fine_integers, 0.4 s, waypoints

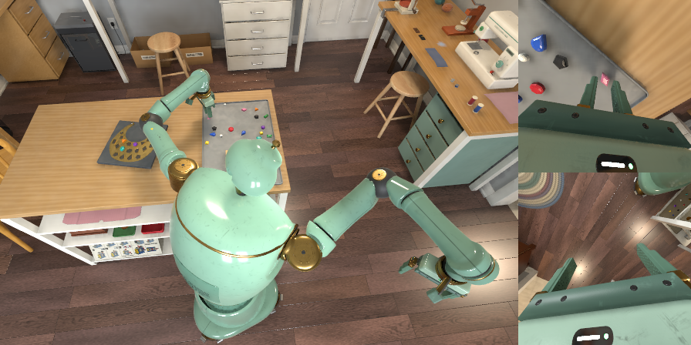R 258 -565 193, 0 0 -100, 0 100 0, 110. L 534 500 38, 2 -1 -100, 39 92 0, 26. Base. Camera -139 -261 1009, 45 30 -84, 56 -83 0
25776,-56538,19317,2,-31382,3,11000,53379,49988,3803,6203,30615,-65,2590,0,0,0

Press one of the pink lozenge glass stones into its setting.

25764,-56534,19323,2,-31383,2,11000,53517,50042,2914,6461,30496,14,2590,9,-8,-2
